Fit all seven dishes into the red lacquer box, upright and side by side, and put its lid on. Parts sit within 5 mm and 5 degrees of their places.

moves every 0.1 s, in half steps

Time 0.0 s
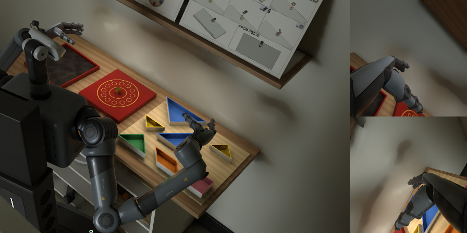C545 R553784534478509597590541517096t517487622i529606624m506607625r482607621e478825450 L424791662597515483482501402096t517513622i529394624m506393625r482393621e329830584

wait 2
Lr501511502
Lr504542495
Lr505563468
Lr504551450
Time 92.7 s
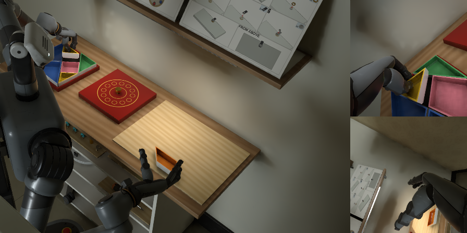C545 R515750455513487598595530491096t517487622i529606623m506607625r482607621e420812409 L412831689504600503431505428000t517460623i524447624m506447623r486457556e363728609

hold
hold
hold
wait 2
L500500500500502500500
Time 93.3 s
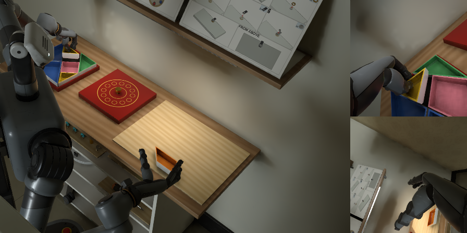C545 R515750455513487598595530491096t517487622i529606623m506607625r482607621e420812409 L412832689504600503431505428000t517460623i524447624m506447623r486457556e363729609

L499498498
hold
hold
hold
L500504500
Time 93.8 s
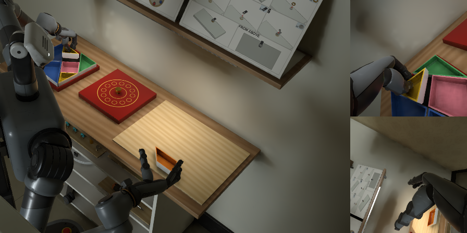C545 R515750455513486598595530491096t517487622i529606623m506607625r482607621e420812409 L412831689504600503430505429000t517460623i524447624m506447623r486457556e363729609

L500510500502498499500
L498516501
L497524499502498499500
L496530497
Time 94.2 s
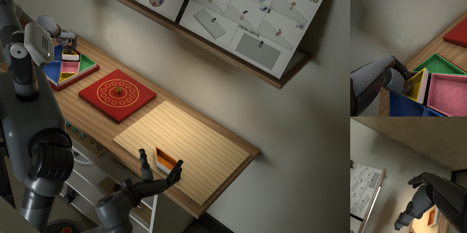C545 R515750455513486598595530491096t517487622i529606623m506607625r482607621e420812409 L411835689505600504431507428000t517460623i524447624m506447623r486457556e364730610

L498532496502500499500
L499528498
L500524500
L501520502
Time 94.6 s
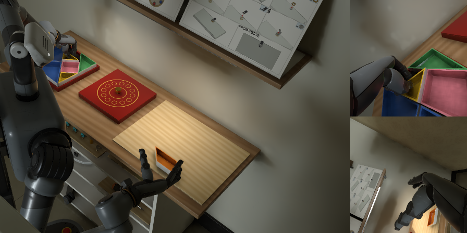C545 R515750455513487598595530491096t517487622i529606623m506607625r482607621e420812409 L411841689506600505431508428000t517460623i524447624m506447623r486457556e367732612

L498516501
L500510500
L500504500
hold
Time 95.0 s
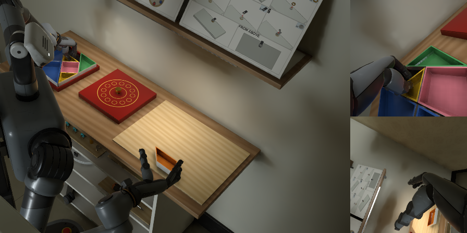C545 R515750455513487598595530491096t517487622i529606623m506607625r482607621e420812409 L411844689505600505431507428000t517460622i524447624m506447624r486457556e369733613

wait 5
Lt505472486i499517492m500512493
Lt502490497i500506498m500504498
Lt500501500i500499500m500499500
L500498500t500501500i500499500m500499500
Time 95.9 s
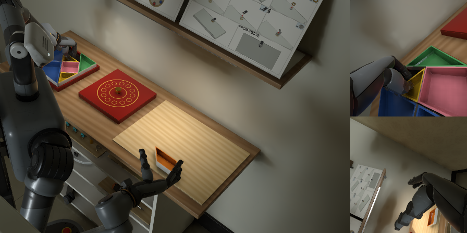C545 R515750455513486598595530491096t517487622i529606623m506607625r482607621e420812409 L411844689505600505431507428000t517462623i524446625m506446624r486457556e369733613

Lt500501500i500498500m500498500
Lt500501500i500498500m500498500
L500496500t500505500i501494500m500495500r500501502
L499490498t500509500i501491500m500492500r500502505
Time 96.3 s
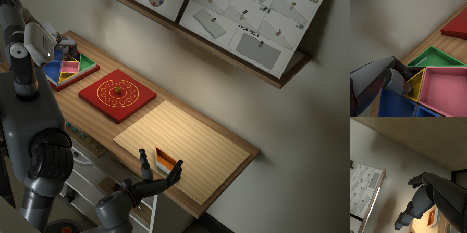C545 R515750455513486598595530491096t517487622i529606623m506607625r482607621e420812409 L411843689505600505431507428005t517464623i524442625m506443624r486457557e369733613

L501478497t500507500i501493500r500503506
L505470496m500495501r500502507
L508472489499500498500r500501505
L511478486r500500504
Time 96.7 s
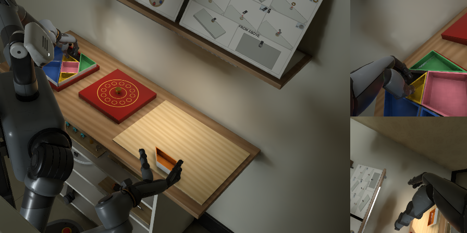C545 R515750455513486598595530491096t517487622i529606623m506607625r482607621e420812409 L412838688506600505431508428019t517471623i525435625m506435625r487460565e365731610

L511480486
L513480485497500499500e476498483
L516482477e457516476
L529486459496500497500e448528470
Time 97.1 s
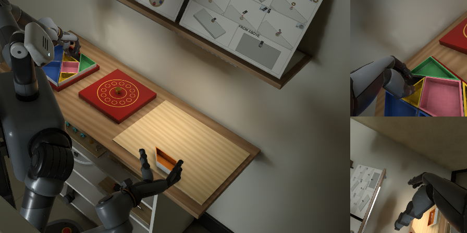C545 R515750455513487598595530491096t517487622i529606623m506607625r482607621e420812409 L415834684506600504431507428019t517471623i525435625m506435625r487460567e358731606

L541486447496500495500e453532471
L551484436493500495500e459522471
L567486417493500495500e472516478
L578488407492500493500e485508487
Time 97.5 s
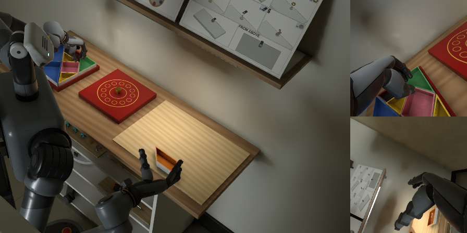C545 R515750455513487598595530491096t517487622i529606623m506607625r482607621e420812409 L426830670509600500432506427019t517471623i525435625m506435625r487460567e349737600

L583490405492500493500e496502497
L587492409490500494500e515496513
L593492416489500492500e533486526
L597494420489500492500e546482536
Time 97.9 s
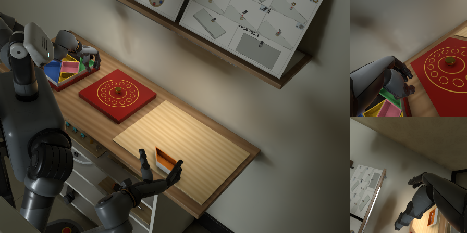C545 R515750455513486598595530491096t517487622i529606623m506607625r482607621e420812409 L445828650515599493432505426019t517471623i525435625m506435625r487460567e352736602

L599496424489500492500e562478541
L600494426492500493500e574474542
L597496420492500493500e579478540
L594496415490500494500e577490536
